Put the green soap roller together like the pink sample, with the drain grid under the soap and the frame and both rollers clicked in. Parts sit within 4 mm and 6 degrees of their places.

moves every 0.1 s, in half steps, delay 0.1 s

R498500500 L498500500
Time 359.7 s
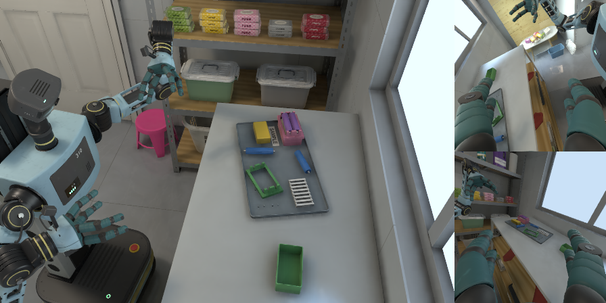C544 R425683388574507567567478429112t519434631i519566631m481566631r481434631e351747348 L445677497500554416414542527112t519566631i519434631m481434631r481566631e429717568

R498494500 L498494500
R498482500e500482500 L498480500e500482500
R498462502e500462500 L498462502e500464500
R498444502e500446500 L498444502e502446498
R496432502e502434498 L496432502e504436496
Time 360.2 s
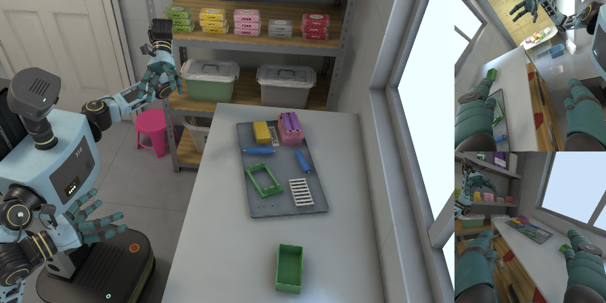C544 R425679388574507567567478429112t519434631i519566631m481566631r481434631e351742348 L445673497500554416414542527112t519566631i519434631m481434631r481566631e429713568

R498430500e502432496 L498430500e504434494
R498436500e502438498 L498436500e504438496
R498444500e500444500 L498444500e500446500
R498456500e498458504 L498458500e494454506
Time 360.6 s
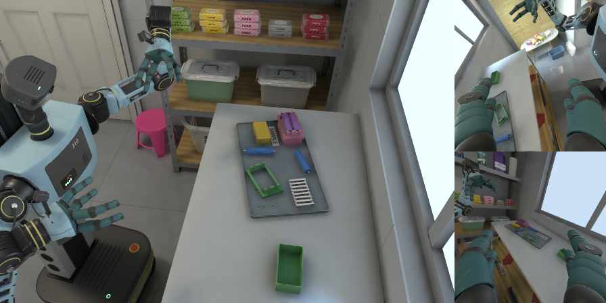C544 R425668388574507567567478429112t519434631i519566631m481566631r481434631e351732347 L445662497500554416414542527112t519566631i519434631m481434631r481566631e430702567

Re496472504 L498474500
hold
R498496502 L498496502
hold
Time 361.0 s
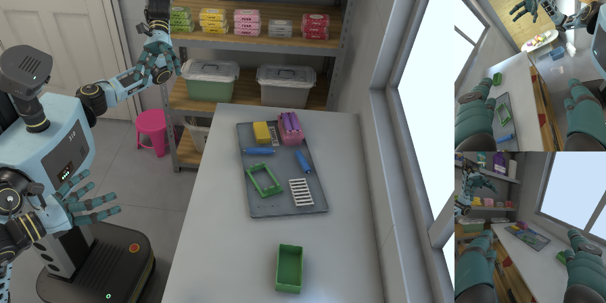C544 R425664388574507567567478429112t519434631i519566631m481566631r481434631e351728348 L445658497500554416414542527112t519566631i519434631m481434631r481566631e429699568

hold
hold
hold
B503498497
B511493487
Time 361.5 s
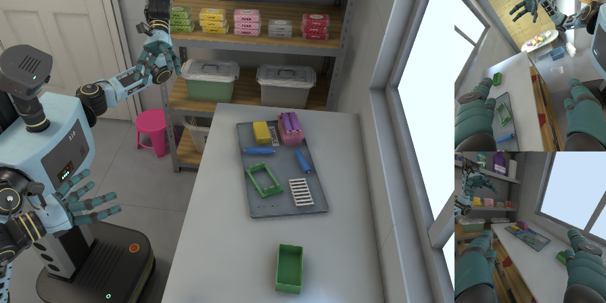C544 R425664388574507567567478429112t519434631i519566631m481566631r481434631e351728348 L445658497500554416414542527112t519566631i519434631m481434631r481566631e429699568

B522486474
B534479460
B544472449
B551467440
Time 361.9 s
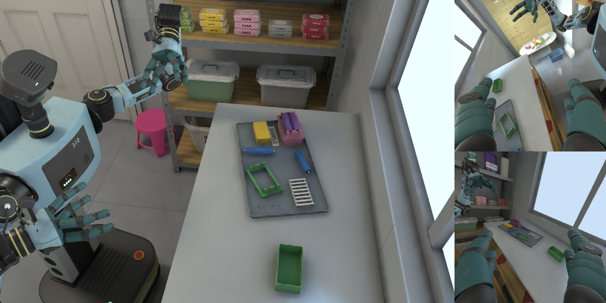C544 R425664369580507559559478422112t519434631i519566631m481566631r481434631e347728336 L456658475491553416417543536112t519566631i519434631m481434631r481566631e448699547

B554464435
B554463434
B552464437
B547468443
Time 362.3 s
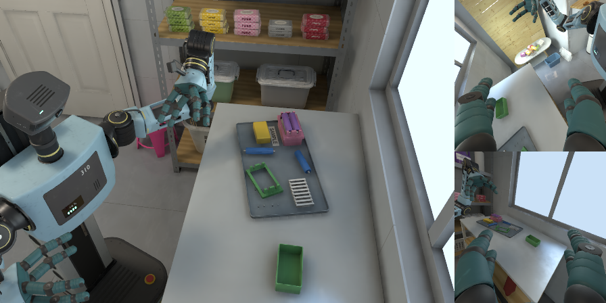C544 R422664334590507543544478413112t519434631i519566631m481566631r481434631e338728317 L471658432476554419425542551112t519566631i519434631m481434631r481566631e476699506

B540474452
B530481464
B519488478
hold
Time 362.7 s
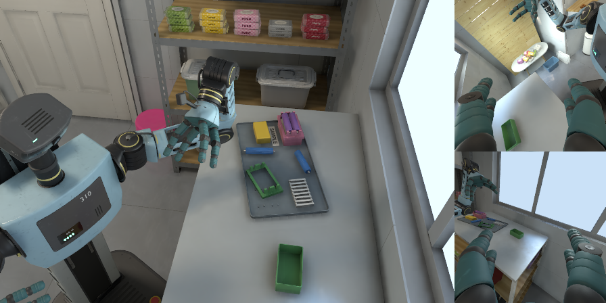C544 R416664313594507533534479408112t519434631i519566631m481566631r481434631e331728306 L476658406467554423431542559112t519566631i519434631m481434631r481566631e489698479

hold
hold
hold
hold
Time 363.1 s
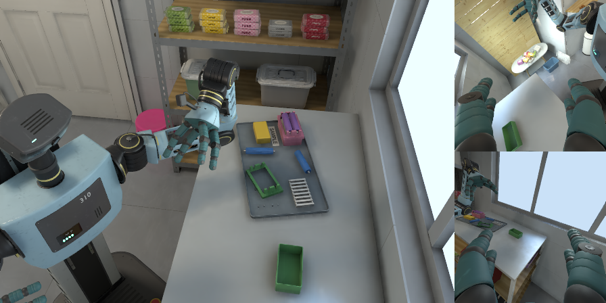C544 R415663315594507533534478408112t519434631i519566631m481566631r481434631e331728306 L475658407467554422431543558112t519566631i519434631m481434631r481566631e489698479

hold
hold
hold
hold
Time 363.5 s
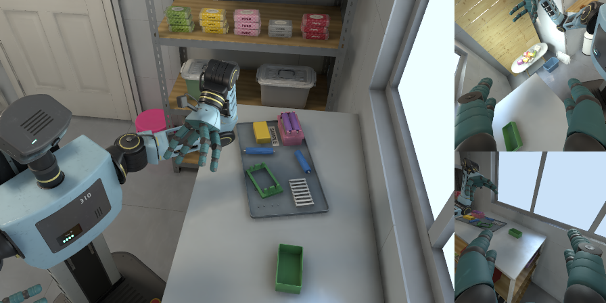C544 R415664314594507533534478408112t519434631i519566631m481566631r481434631e331728306 L476658406467554422431542559112t519566631i519434631m481434631r481566631e489699478

hold
hold
E512499
E538497
E572494
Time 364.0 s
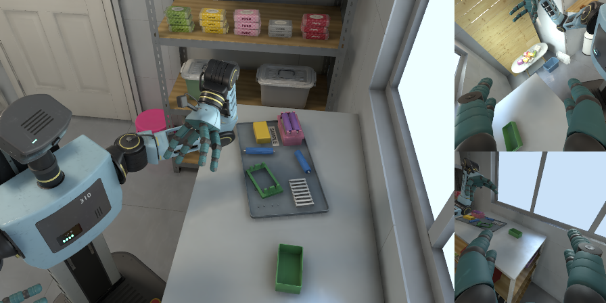C544 R415664314594507533534478408112t519434631i519566631m481566631r481434631e331728306 L476658406467554422431542559112t519566631i519434631m481434631r481566631e489699478

E602491
E618490
E614491
E590493
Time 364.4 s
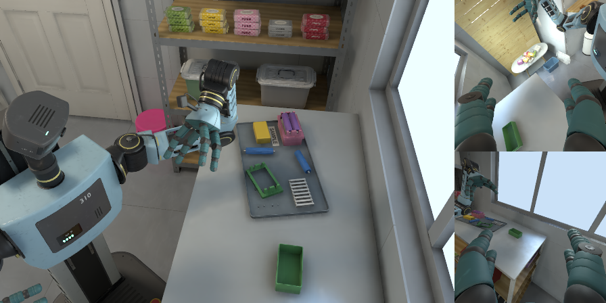C544 R415664314594507533534478408112t519434631i519566631m481566631r481434631e331728306 L476658406467554422431542559112t519566631i519434631m481434631r481566631e489698478

E555495
hold
hold
hold
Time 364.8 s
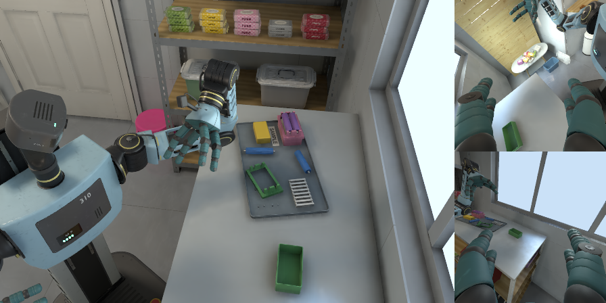C544 R415664314594507533534478408112t519434631i519566631m481566631r481434631e331728306 L476658406467554422431542559112t519566631i519434631m481434631r481566631e489699478

hold
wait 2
L514512512504484499500t500492500i500509500m500509500r500492500
L532528521511466499500t500488500i500512500m500512500r500488500
L553546534519444499500t500488500i500512500m500512500r500488500
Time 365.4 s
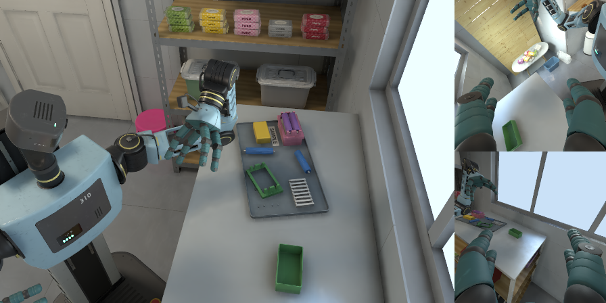C544 R415664314594507533534478408112t519434631i519566631m481566631r481434631e331728306 L478660407473555421427541555103t519559631i519440632m481440632r481560631e488699481

L567560544527428499500t500489500i500511500m500511500r500489500
L576568548531418502500t500489500i500511500m500511500r500489500
L582572550532414504500t500489500i500511500m500511500r500489500
L585572548531414508500t500489500i500511500m500511500r500489500
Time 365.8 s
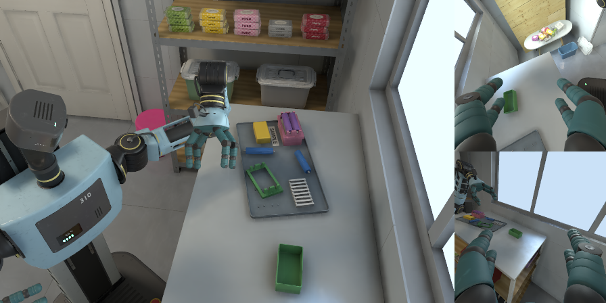C544 R415664314594507533534478408112t519434631i519566631m481566631r481434631e331728306 L491670414505567426410534525076t519545631i519453631m481453631r481547631e482699494

L585572548531414510500t500489500i500511500m500511500r500489500
L585574547530414514500t500489500i500511500m500511500r500489500
L587574547529414516500t500495500i500511500m500511500r500489500
L589576548526414519500t500495500i500505500m500505500r500495500
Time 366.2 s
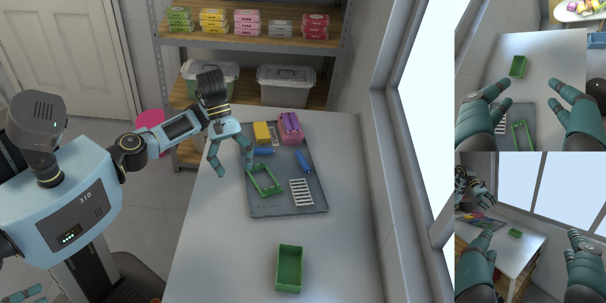C544 R415664314594507533534478408112t519434631i519566631m481566631r481434631e331728306 L506683422530580448405526485052t519533631i519465632m481465632r481535631e479698498

L589576548524414521500i500505500m500505500r500495500
L589578548523414524500t500492498i500510498m500510498r500490498
L591578546520414528500t500499499i500502499m500502499r500498499e518506470
L591578546517414529500e518506470
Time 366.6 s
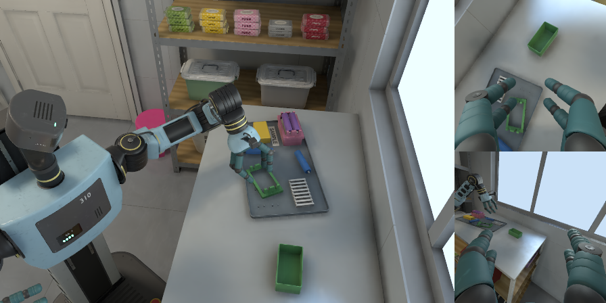C544 R415664314594507533534478408112t519434631i519566631m481566631r481434631e331728306 L521696430537589475419519444039t519528630i519473631m481473631r481527631e481700495

L593580547513414530500t500502501e518500470
Re500500500 L593582549510416532500e519498468
L595582549506416533500e520498462
L595584549502416533500r500500501e522502456
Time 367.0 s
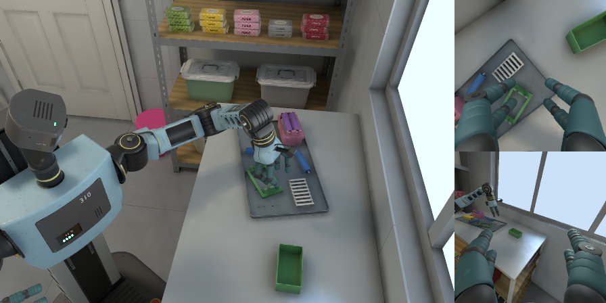C544 R415664314594507533534478408112t519434631i519566631m481566631r481434631e331728306 L536709438526596497451511414043t519530631i519470630m481470630r481530630e484700490

L595584549497416534500
L588582545494420531500
L578578541493428527500
L560566532493442521500
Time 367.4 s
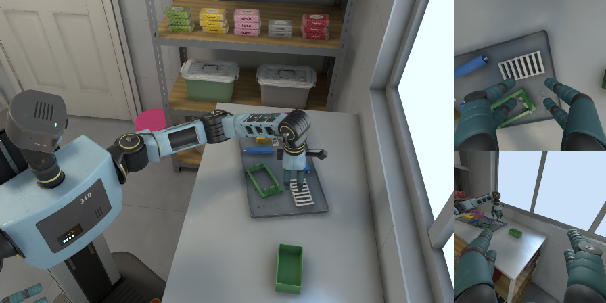C544 R416664314594507533534478408112t519434631i519566631m481566631r481434631e331728306 L551723446507600502493503400043t519530631i519470630m481470630r481530631e488700481

L540552523494458515500
L520530511496474507500
L507514504
hold
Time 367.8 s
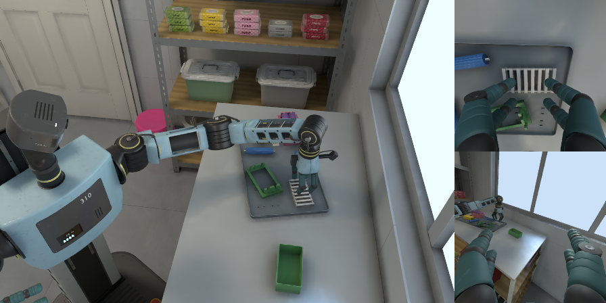C544 R416664314594507533534478408112t519434631i519566631m481566631r481434631e331728306 L556730449499600500512500401043t519530631i519470630m481470630r481530631e490701476

hold
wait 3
L498496501
hold
hold
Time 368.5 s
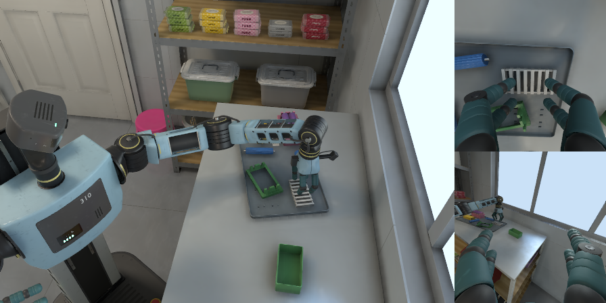C544 R415664314594507533534478408112t519434631i519566631m481566631r481434631e331728306 L556730449500600500512500401043t519530631i519470630m481470630r481530631e490701477

hold
hold
L499516504498502500500
L500532508
L499540510
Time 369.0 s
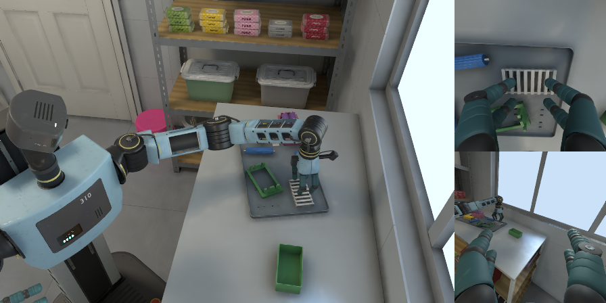C544 R415664314594507533534478408112t519434631i519566631m481566631r481434631e331728306 L556732449500600500512500401043t519530631i519470630m481470630r481530631e490702477

L499536506
L499526504
L498518501
L498510500
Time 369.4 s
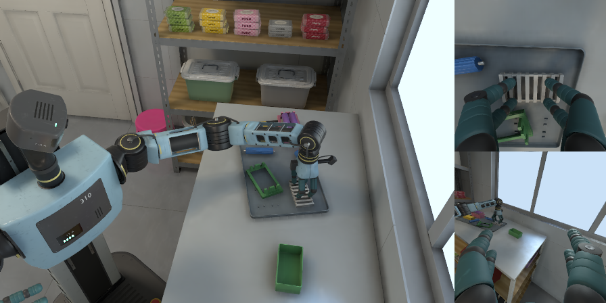C544 R415664314594507533534478408112t519434631i519566631m481566631r481434631e331728306 L557737450500600499511499401043t519530631i519470630m481470630r481530631e489704479

hold
hold
Lt500495500i500504501m500504501r500494500
L498500501
Lt500495500
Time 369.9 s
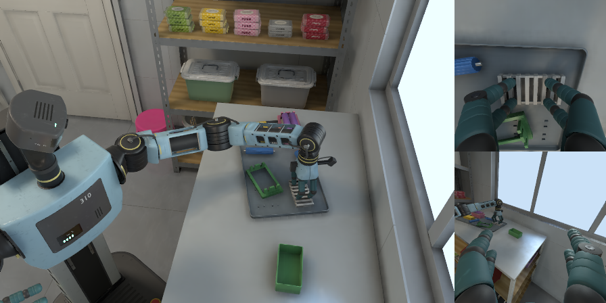C544 R415664314594507533534478408112t519434631i519566631m481566631r481434631e331728306 L557737450500600500511500401040t519528631i519471631m481471631r481528631e489704479

Lt500496500i500505500m500505500r500496500
Lt500498499i500502499m500502499r500497499
Lt500496499i500506498m500507498r500492498
Lt500496499i500507498m500507498r500491498
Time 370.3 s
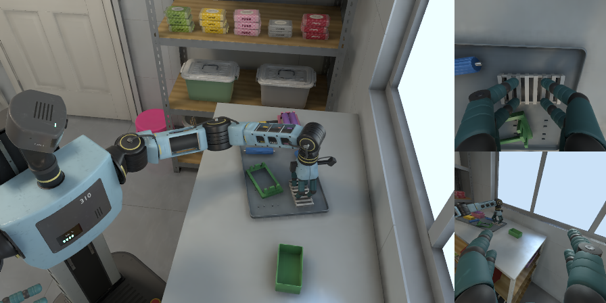C544 R415664314594507533534478408112t519434631i519566631m481566631r481434631e331728306 L557737450500600499511499401032t519523631i519475631m481475631r481524631e489704479

Lr500492498
Lt500496499i500506499m500507499r500491498
Lt500503501i500497501m500497501r500504501
Li500496502m500496502
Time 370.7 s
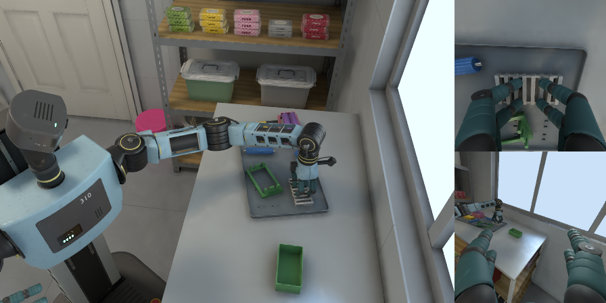C544 R415664314594507533534478408112t519434631i519566631m481566631r481434631e331728306 L557738450500600499511499401021t519519630i519482629m481482629r481516629e489704479

hold
L498498501t500503501
L498492501m500498501
L498482501t500507500i500490500m500490500r500508500
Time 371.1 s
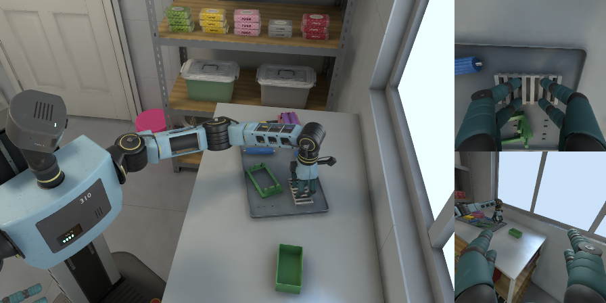C544 R415664314594507533534478408112t519434631i519566631m481566631r481434631e331728306 L556737450500600500511500401029t519523631i519478631m481479631r481522631e489704479

L498462501i500491500m500490500r500508500
L498450500i500493500m500493500
L498458500
hold
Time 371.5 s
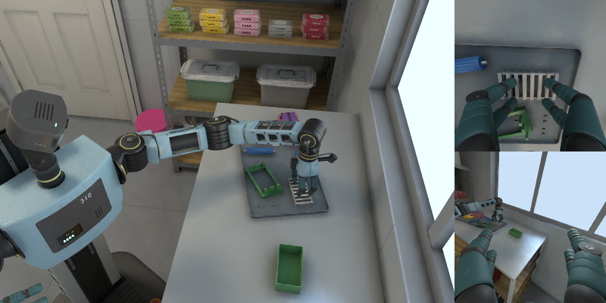C544 R415664314594507533534478408112t519434631i519566631m481566631r481434631e331728306 L557732450500600499511499401043t519530631i519470631m481470631r481529631e489701478

hold
hold
L495518505
L492534506
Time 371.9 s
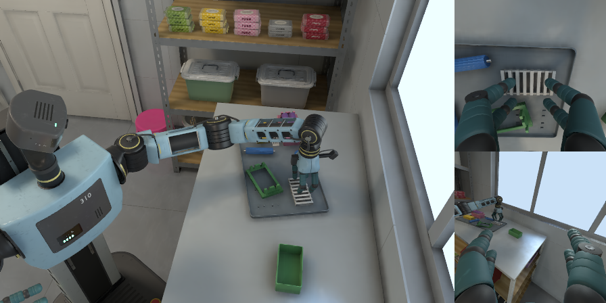C544 R416664314594507533534478408112t519434631i519566631m481566631r481434631e331728306 L557730450500600499511499401044t519530631i519470631m481470631r481530631e489701478

L492542506502502500500
L495538505
L498528501
L498518501
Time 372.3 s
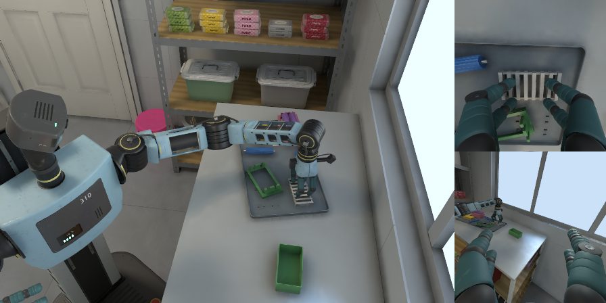C544 R416664314594507533534478408112t519434631i519566631m481566631r481434631e331728306 L556737451500600500511500401044t519530631i519470631m481470631r481530631e489704480

L498510501
hold
Lt500501500
Lt500495500i500505500m500505500r500496500
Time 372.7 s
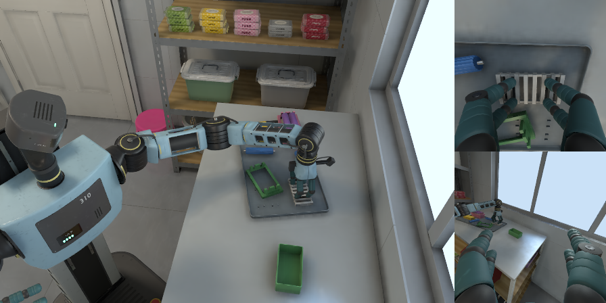C544 R415664314594507533534478408112t519434631i519566631m481566631r481434631e331728306 L556738451500600500511500401042t519529631i519471631m481471631r481529631e488704481

hold
Lm500505500r500496500
Lt500495500i500505500m500505500r500496500
Li500505500r500496500
Lt500499500i500502500m500503500r500499500
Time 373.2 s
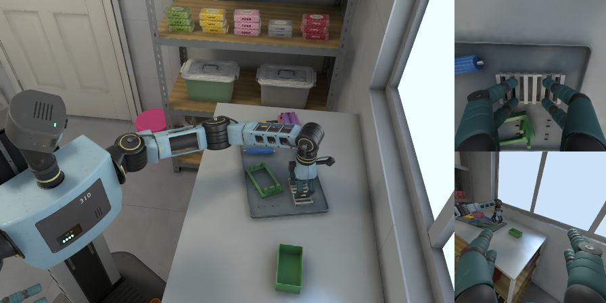C544 R415664314594507533534478408112t519434631i519566631m481566631r481434631e331728306 L556738451500600500510500401034t519525631i519474631m481473632r481526631e488704481

Lt500496499i500508498m500508498r500493499
Lt500492498i500513497m500513497r500488498
Lt500491498i500514496m500515496r500486497
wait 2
L497480489500502500500
L492458473500504500500
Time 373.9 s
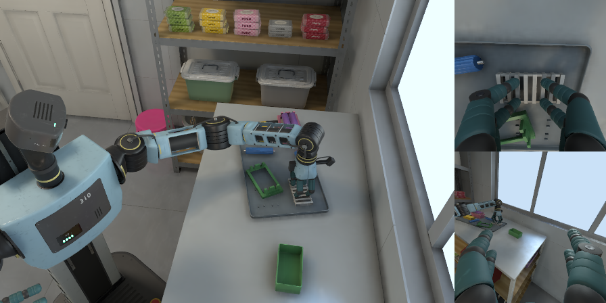C544 R415664314594507533534478408112t519434631i519566631m481566631r481434631e331728306 L556738451500600500510500401031t519524631i519476631m481476631r481524631e489704480

L485436438500508500500
L474430409500512498500
L468436382500514498500e513470439
L467448372500514500500e511464435
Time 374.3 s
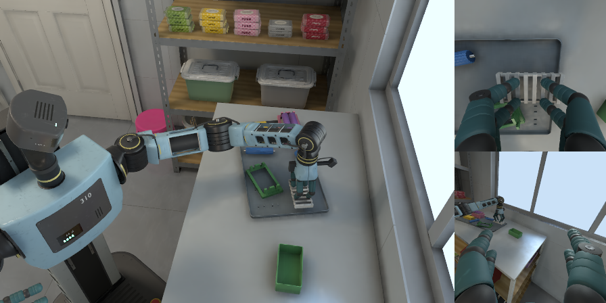C544 R415664314594507533534478408112t519434631i519566631m481566631r481434631e331728306 L553728438500600500505500400031t519524631i519476631m481476631r481524631e491701474

L466460365500514500500e510456428
L465470363500514500500e508462420
L463476363500514500500
L463482363498514500500
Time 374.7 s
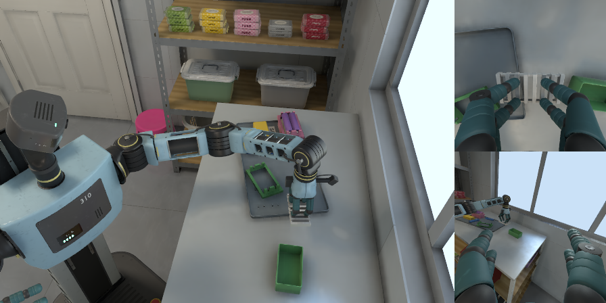C544 R415664314594507533534478408112t519434631i519566631m481566631r481434631e331728306 L547722416500600501497501400031t519524631i519476631m481476631r481524631e492694461

L463488361498514500500
L465496363498514500500
L467504370498512500500
L470512385500512500500
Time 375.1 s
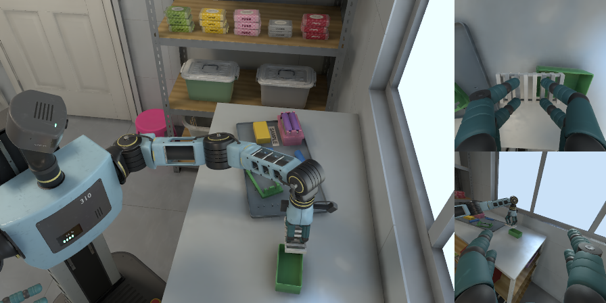C544 R415664314594507533534478408112t519434631i519566631m481566631r481434631e331728306 L542721393500600501489501401031t519524631i519476631m481476631r481524631e490692444

L475520411
L482524440498508500500
L489518468498504500500
hold
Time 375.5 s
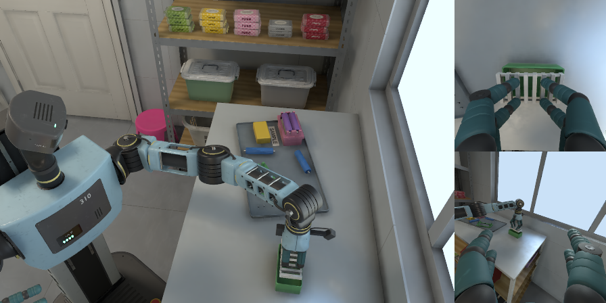C544 R415664314594507533534478408112t519434631i519566631m481566631r481434631e331728306 L538725381500600500484500401031t519524631i519476631m481476631r481524631e487691434

hold
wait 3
L499500504
L499500506
hold
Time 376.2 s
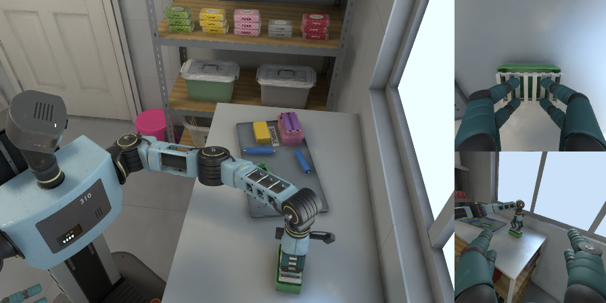C544 R415664314594507533534478408112t519434631i519566631m481566631r481434631e331728306 L538725380500600500484500401031t519524631i519476631m481476631r481524631e487691433

L499500506
hold
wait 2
L497504503
L497508505500502500500
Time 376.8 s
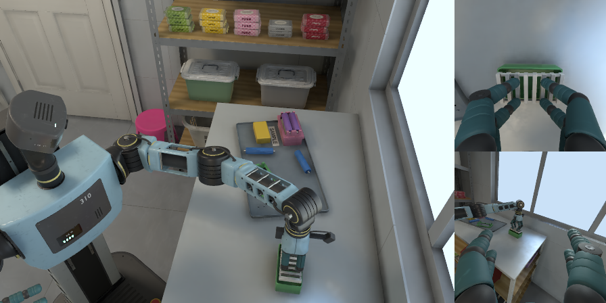C544 R415664314594507533534478408112t519434631i519566631m481566631r481434631e331728306 L538725381500600500484500401031t519524631i519476631m481476631r481524631e487692434

L497514505
L497516503
L497522503
L498528501
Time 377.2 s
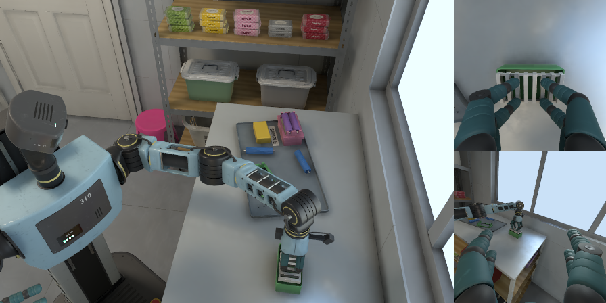C544 R415664314594507533534478408112t519434631i519566631m481566631r481434631e331728306 L538727381500600500483500401031t519524631i519476631m481476631r481524631e488693435

L497534503
L498538501
L498536501
L498534501
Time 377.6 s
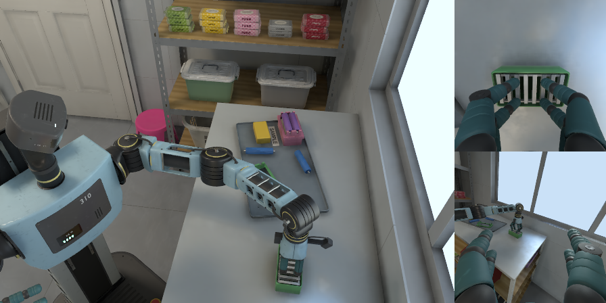C544 R415664314594507533534478408112t519434631i519566631m481566631r481434631e331728306 L538733381500600500483500401031t519524631i519476631m481476631r481524631e489697437

L500526502
L499520504t500491497
Lt500494498i500509497m500509497r500492497
Lt500500499i500501499m500501499r500499499
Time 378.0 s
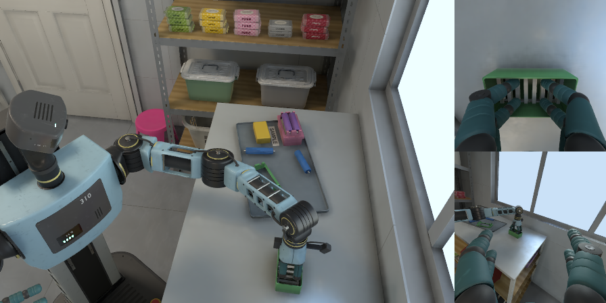C544 R415664314594507533534478408112t519434631i519566631m481566631r481434631e331728306 L538738381500600500483500401031t519524631i519476631m481476631r481524631e489699438

Lt500504500i500496500m500496500r500504500
L498500501t500505500i500495500m500495500r500505500
Li500495501m500494501r500506501
Lt500503501i500497501r500505501
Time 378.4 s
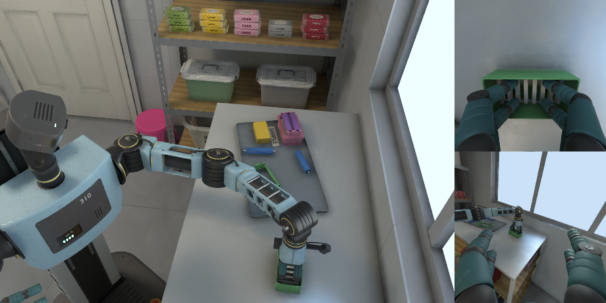C544 R415664314594507533534478408112t519434631i519566631m481566631r481434631e331728306 L538738381500600500483500401039t519528631i519472631m481473631r481527631e490699438

Lm500497500r500502500
Lm500498500
Lm500499500
Lm500501500
hold
Lt500500499r500499500
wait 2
L498472501i500501500
L498444508
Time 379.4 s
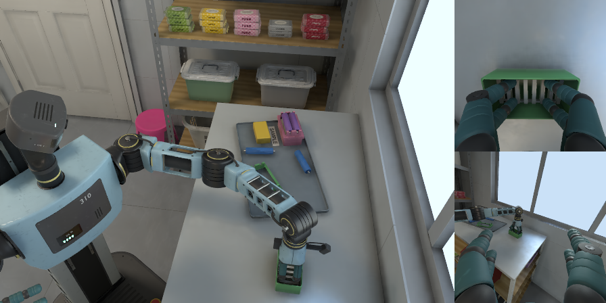C544 R415664314594507533534478408112t519434631i519566631m481566631r481434631e331728306 L538737381500600500483500401041t519529631i519471631m481471631r481528631e489699438

L495424534499498496500t500500501
L493424568498496491500t500506501i500494500m500494500r500507500
L491440607497494487500t500518501i500481500m500482500r500519501
L491460632498492485500t500529500i500470500m500471500r500530500e511502649
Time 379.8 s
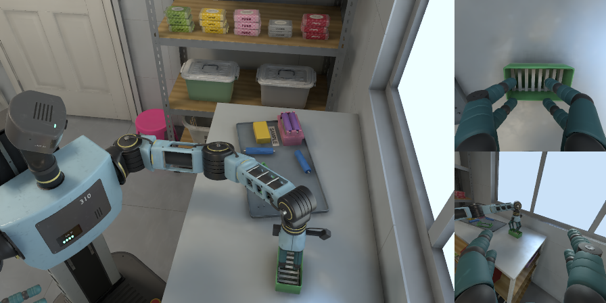C544 R415664314594507533534478408112t519434631i519566631m481566631r481434631e331728306 L538726389504600499485500401052t519535632i519466632m481466631r481534631e491695447

L491476646498492485500t500528500i500470500m500470500r500530500e502504653
L489486648500492485500t500519499i500479499m500479499e486506651
L489488648500492485500t500509499
L487490649500490485500
